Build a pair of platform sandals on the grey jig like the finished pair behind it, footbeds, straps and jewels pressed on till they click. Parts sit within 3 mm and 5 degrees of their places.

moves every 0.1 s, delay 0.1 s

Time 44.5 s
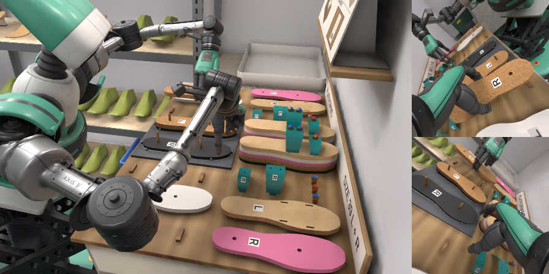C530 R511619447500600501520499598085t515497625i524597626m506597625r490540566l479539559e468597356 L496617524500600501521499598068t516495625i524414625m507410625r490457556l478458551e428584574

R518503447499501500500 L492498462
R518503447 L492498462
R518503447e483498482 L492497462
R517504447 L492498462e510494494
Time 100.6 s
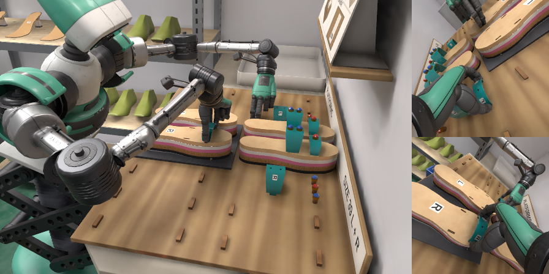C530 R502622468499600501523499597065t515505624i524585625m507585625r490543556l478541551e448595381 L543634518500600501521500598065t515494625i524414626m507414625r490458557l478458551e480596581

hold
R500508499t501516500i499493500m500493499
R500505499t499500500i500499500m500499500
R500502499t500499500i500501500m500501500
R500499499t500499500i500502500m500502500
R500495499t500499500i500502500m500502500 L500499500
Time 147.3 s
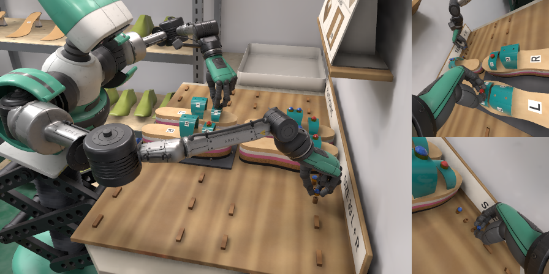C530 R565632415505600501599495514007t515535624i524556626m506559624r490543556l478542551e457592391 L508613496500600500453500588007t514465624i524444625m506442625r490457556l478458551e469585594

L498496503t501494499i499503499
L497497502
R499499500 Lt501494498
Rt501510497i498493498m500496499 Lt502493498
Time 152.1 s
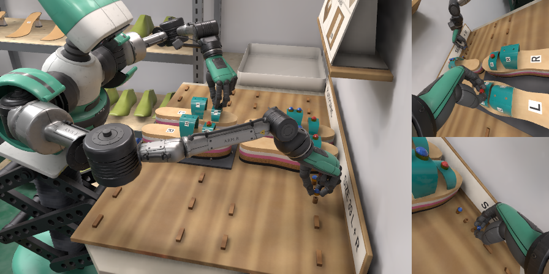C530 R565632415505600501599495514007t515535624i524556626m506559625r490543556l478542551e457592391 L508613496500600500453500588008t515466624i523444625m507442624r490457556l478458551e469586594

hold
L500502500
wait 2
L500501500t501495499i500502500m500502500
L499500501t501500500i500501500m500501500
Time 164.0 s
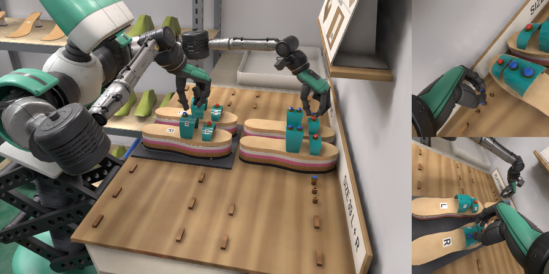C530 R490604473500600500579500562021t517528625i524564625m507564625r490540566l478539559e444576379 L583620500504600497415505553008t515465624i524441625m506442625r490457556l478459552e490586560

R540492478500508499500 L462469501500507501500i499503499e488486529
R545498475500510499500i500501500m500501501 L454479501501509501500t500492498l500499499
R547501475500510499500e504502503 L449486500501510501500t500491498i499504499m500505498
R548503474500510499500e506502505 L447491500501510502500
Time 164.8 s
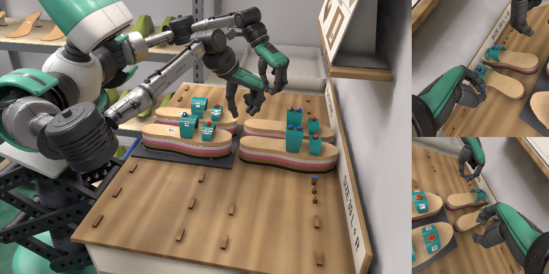C530 R526601454501600500591499541028t516525624i523568625m507569626r490540566l478539559e448577383 L546603500504600498428504570008t515465624i524441625m506442625r490457556l478458551e478581583

R547503475500509498500 L446493500501509502500
R547505475500510498500 L447495500501509502500
R548507475500510498500 L447495500500509502500
R546510476500510498500 L447495500500509502500e484497515
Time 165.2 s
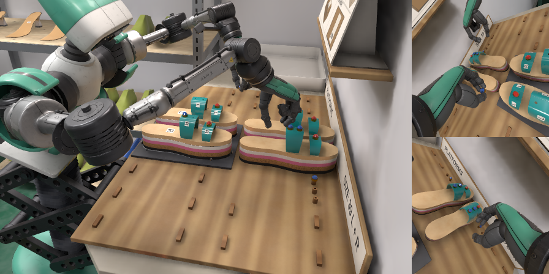C530 R546603443503600501596497529028t516525624i523568625m507568626r490540566l478539559e454578389 L523600500503600499438502578008t515465624i524441625m506442625r490457556l478458551e471581591

R540517479500509498500 L447496500501510502500
R532522483500508498500 L450499500501511502500
R524526487500505499500 L457505500500508502500
R517529491e506509509 L466509500500505502500
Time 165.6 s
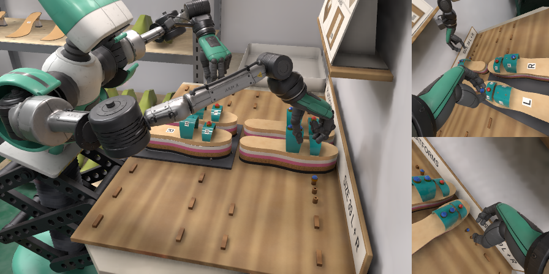C530 R563609434505600501599495516028t516525624i523568625m507569626r490540566l478539559e460581398 L502599500501600500449501586008t515465624i524441625m506442625r490457556l478458551e465581597

R511531495 L479512500
R507531498 L490512499t500493498
R503526499 L497508499t500495499i499503499m500504499
R501518499 L499503500500500500500
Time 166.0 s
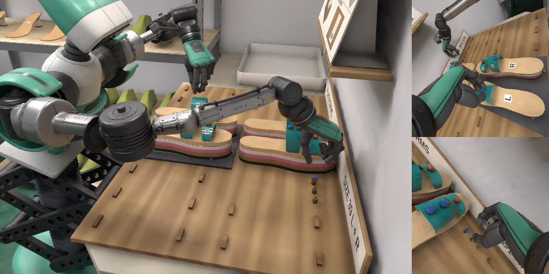C530 R568622431505600501599495515028t516525624i523568625m507568626r490540566l478539559e462586401 L492603500500600500453500588008t515465624i524441625m506442625r490457556l478458551e462582600

R500509500
Lt501493498
hold
hold
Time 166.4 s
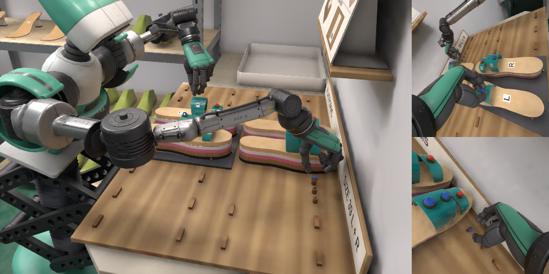C530 R569627431505600501599495515028t516525624i523568625m507568626r490540566l478539559e462588401 L492604500500600500453500588009t515466624i523441625m507442625r490457556l478458551e461583600

hold
hold
hold
L499499500
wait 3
R499501501 L500501499
R499504502 L500503499
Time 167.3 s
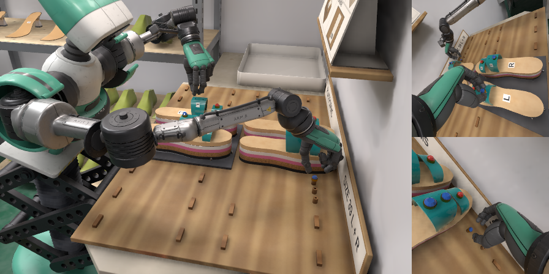C530 R569627431505600501599495515028t516525624i523568625m507568626r490540566l478539559e462588401 L492604500500600500453500588009t515465624i523441625m507442625r490457556l478458551e461583600

R500509503500501500500 L500504500
R500512504 L500504500
R499514503
R499515501
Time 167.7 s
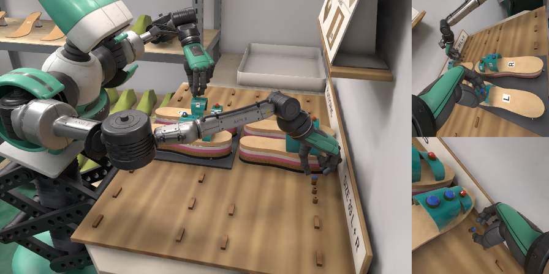C530 R569630432505600501599495514028t516525624i523568625m507568626r490540566l478539559e462590401 L492605500500600500453500588009t515465624i523441625m507442625r490457556l478458551e461583600

R500511500
R500506500
hold
R499501500
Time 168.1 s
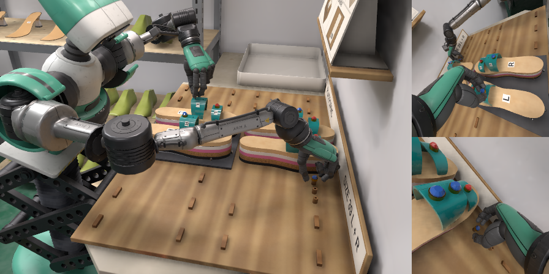C530 R569635433505600501599495514028t516525624i523568625m507568626r490540566l478539559e462592400 L492606500500600500453500588009t515465624i523441625m507442625r490457556l478458551e461583600

hold
R500500500
Lt499494498i500502499m499504498
hold
Rt499503500i500498500m500496499
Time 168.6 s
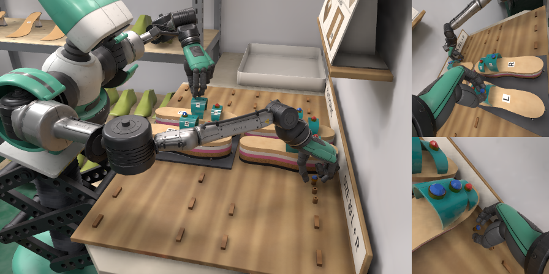C530 R569636433505600501599495514028t516525624i523568625m507568626r490540566l478539559e462592400 L492606500500600500453500588009t515465624i523441625m506442625r490457556l478458551e461583600

Rt499505500i500496500m500494499 L500501501
R499499501i500496500 L501502501
Rt500504500i500496500m500496500 L500503500
Rt500504500i500496500m500496500 L500503500
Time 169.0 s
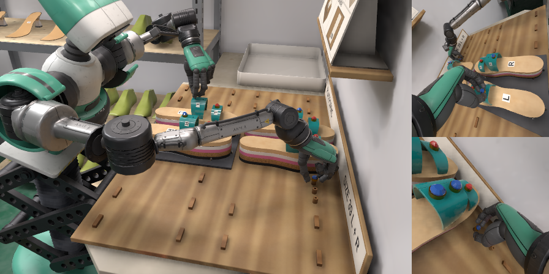C530 R569635433505600501599495514020t515529624i523565625m507563625r490540566l478539559e462592400 L492606500500600500453500588008t514465624i524441625m506443625r490457556l478458551e461583600

Rt500504500i500496500m500496500 L500504500
Rt500504500i500496500m500496500 L500504500
Rt500504500i500496500m500496500 L499503500
Rt500501500i500499500m499500500
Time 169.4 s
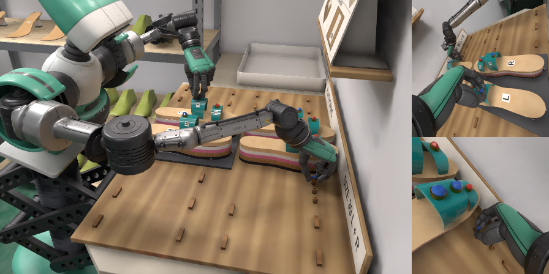C530 R568635433505600501599495514011t515533624i523560625m507559625r490540566l478539559e462592400 L492608500500600500453500588008t514465624i524441625m506443625r490457556l478458551e461584600

Rt500505498i500499499m499498499r500500499 Lt501492498
Rt501509497i499497499m499496498r500500497l501501498 Lt501491497i500503499m500504498
Rt501508497m500496498l501501497 Lt501490497m500505498
Rt500506498m500496498r500500497
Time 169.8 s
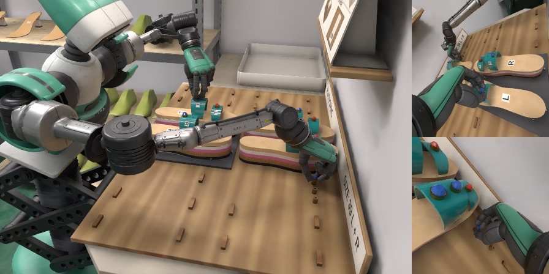C530 R568635433505600501599495514009t515535624i524559625m506559625r490540565l479539559e462592400 L492608500500600500453500588008t514465624i524441625m506443625r490457556l478458551e461584600

Rr500500497l501500498 Lt501493498m500504498
R500498500i500496499r500500497l500500498 Lt500498500i500501500m500501500
R500497500r500500497l500500498 Lt500501500i500499500m500499500
R500494500 Lt500501500i500498500m500498500
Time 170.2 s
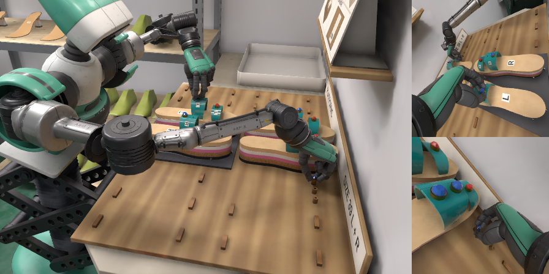C530 R568635433505600501599495514009t515535624i523559625m506558625r490540561l479540555e462592400 L492608500500600500453500588008t514466624i524442625m506443625r490457556l478458551e461584600

R500492500r500501498l500501498 L500500500t500502500i500497500m500497500
R499493500 L500496500i500497500m500497500
R499495500 L500492500t500502500m500497501
Rr500501498l500501499 L502488496m500497501r500502502l500501502
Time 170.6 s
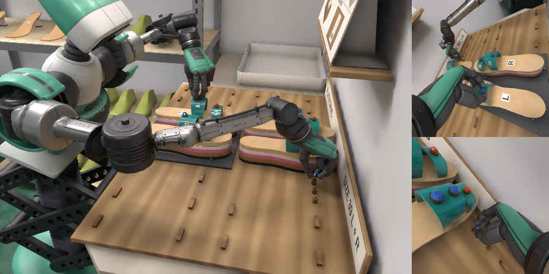C530 R568633433505600501599495514008t515535624i524559625m506558625r490541558l478541553e462591400 L492608500500600500453500588013t514468624i524439625m506440624r490457556l478458551e461584600

L504487492t500502500i500499501m500497501r500501503
L505494490r500502507l501502506
Rr499502499l500500499 L505502491t501501500i499499500l501501503
L502508494r500500504l501502503
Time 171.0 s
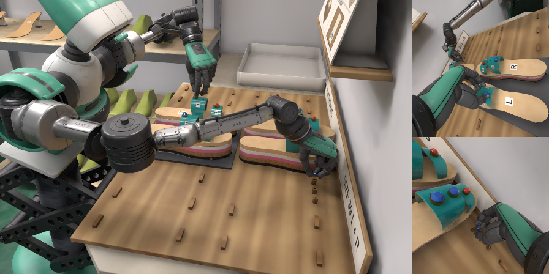C530 R568632433505600501599495514008t515535624i524559625m506558625r490541557l478541552e462591400 L493604497500600500453500588018t514470624i524437626m506437625r490458560l478459554e464582598

L500510498r500500502l501501503
L499512500r500500502
L500514500l500500502
Lr500501501
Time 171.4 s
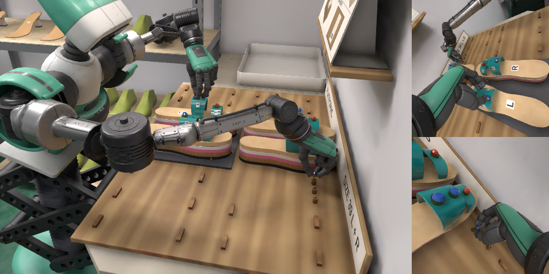C530 R568632433505600501599495514008t515535624i524559625m506558625r490543556l478541551e462591400 L494605496501600500453500588019t514470624i523437625m506437625r490459564l479461558e466582597

L501514500
Lt502500501
R502500500
hold
Lt502500502
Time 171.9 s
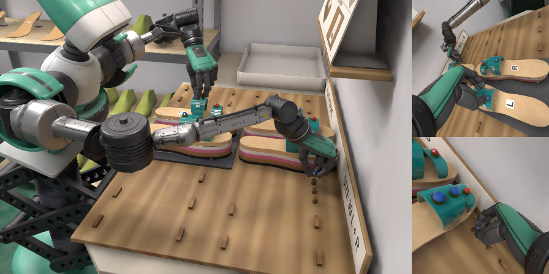C530 R568632433505600501599495514008t515535624i524559625m506558625r490543556l478541551e462591401 L494605496500600501453500588018t514470624i523437625m506437625r490460565l479461559e466582596

Lt503500502
hold
R503501499
R504502499
hold
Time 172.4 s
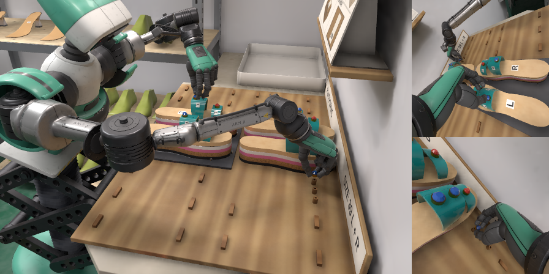C530 R568632433505600501599495514008t515535624i524559625m506558625r490543556l478541551e462591401 L494605496500600501453500588018t514470625i523437625m506437625r490460565l479461559e466582596

hold
hold
R501494499 L500507499t503501500
R501485500 L501500500e497496502
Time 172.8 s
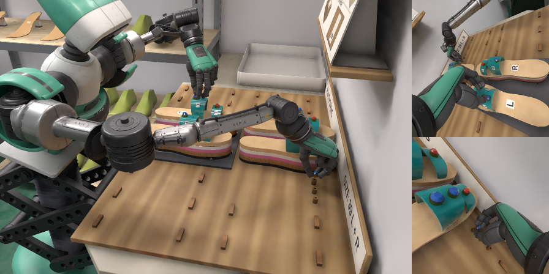C530 R568632433505600501599495514008t515535624i524559625m506558625r490543556l478541551e463591401 L494605496500600501453499588018t514469625i523437625m506437625r490460565l479461559e466582596

R499471501e499483500 L505495500e497496501
R494458503 L510492502t503503500i500497500m501497500
R484451507500498500500 L523495504499496499500t499504500i500495500m501495500
R474455512500496500500t499506499i499496498 L538502506499492499500t498504500
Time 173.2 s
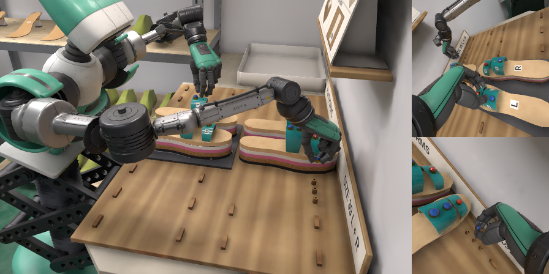C530 R567618433505600501599495514008t515535624i524559625m506558625r490543556l478541551e462585401 L497603496500600500453500588022t518472625i523435625m506435625r490460565l479461559e466581596

R465465517500493501500 L549508507499491499500l500500501
R458475520499490501500t500508498i499496498m500496499e484488477 L553512508499491499500r500500501
R452485523499489502500t501510497e482492476 L554513509499491499500
R449491524500489502500i499496499m500495498e481496476 L554512509500491499500
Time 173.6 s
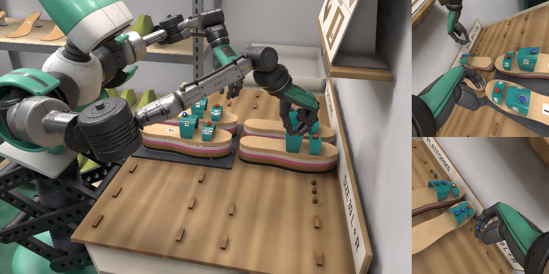C530 R552605441505600500597495525008t514535624i523558624m506558625r490543556l478541551e456579393 L518606500500600499441501581028t516475625i523432625m507432625r490460566l478461560e469583594

R449495524500490502500t501511497i499495499e483499479 L554512508500491499500e512501487
R449496524500490502500t501510497m500494498e484499482 L555513508499491498500e512500486
R448496525500490502500e485498485 L554512509499491498500
R448496525500490502500e487500487 L554513509500491498500
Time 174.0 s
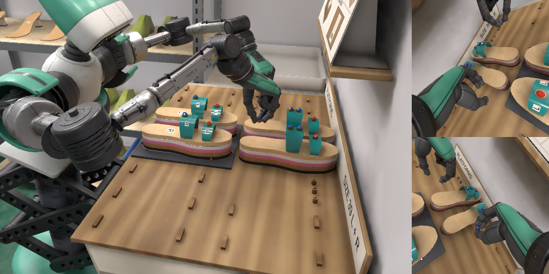C530 R530602451504600500592497539008t514535624i523558625m506558625r490543556l478541551e449577384 L541611503501600498432502573028t515475625i523432625m507432625r490460566l478461560e474584589

R449496524500490502500e489498490 L554512508500490498500
R450497524500489502500e490496492 L555513508499490498500
R449498525500488502500 L555512508499491498500
R450500524500488502500 L554512508500491498500
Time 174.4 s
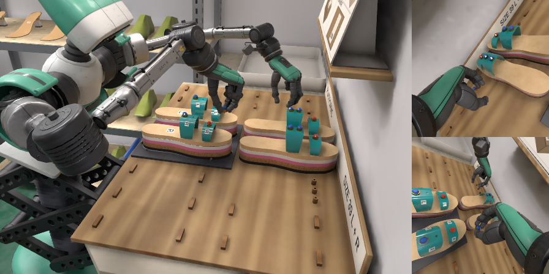C530 R509600461502600500585498552008t514535624i524558625m506558625r490543556l478541551e444576379 L564616507503600497422504563028t515475625i523432625m507432625r490460566l478461560e481585580

R457505520500491502500 L549513507500491498500
R467510516500494502500 L542514506499492499500
R480514511 L528514504499495499500
R490514506 L515512501
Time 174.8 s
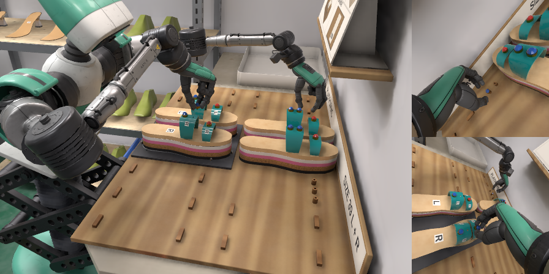C530 R492602468501600500579500562008t514535624i524558625m506558625r490543556l478541551e442576377 L583622510503600497416504553028t515475625i523432625m507432625r490460566l478461560e488588566

R496509502 L506507500
hold
hold
hold
